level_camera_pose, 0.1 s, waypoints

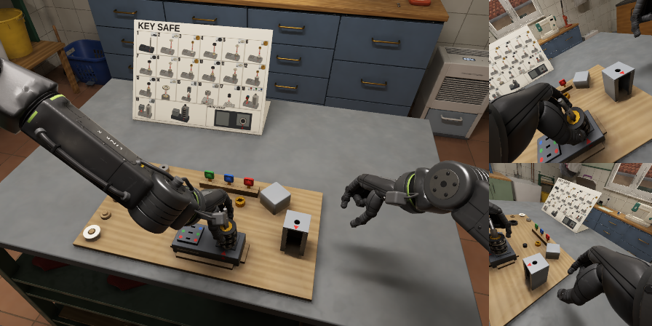R 195 496 390, -40 91 -7, -19 0 98, 19, tips 12 17 105, 13 61 105, 5 36 62, -8 34 55, -17 32 50. L -39 536 390, 28 96 -8, -25 -1 -97, 30, tips 12 -10 105, 13 -69 106, 5 -36 58, -8 -34 50, -18 -34 46. Base. Camera 638, 0 69 73, 100 1 0
R549624348460591493481500598019t500500500i500500500m500500500r500500500l500500500 L490634347528596492475499403030t500500500i500500500m500500500r500500500l500500500 B500500500

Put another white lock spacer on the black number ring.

R549624348460591493480499598018i500499500 L490634347528596492475499403031t500501500m500500502r500500503l500501502
